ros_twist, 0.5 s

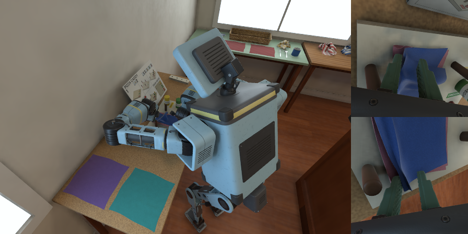R 336 30 862, 24 -35 -91, 54 -73 42, 24. L 515 157 861, 25 -34 -91, 53 -74 42, 24. Base. Camera -288 589 1749, 57 -43 -69, -58 -81 3

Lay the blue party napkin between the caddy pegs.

right_twist: {linear: {x: -0.017, y: 0.008, z: 0.034}, angular: {x: 0.00, y: 0.00, z: 0.00}}
right_gripper: {position: 0.024}
left_twist: {linear: {x: -0.002, y: 0.018, z: 0.033}, angular: {x: 0.00, y: 0.00, z: 0.00}}
left_gripper: {position: 0.024}
cmd_vel: {linear: {x: 0.000, y: 0.000}, angular: {z: 0.000}}
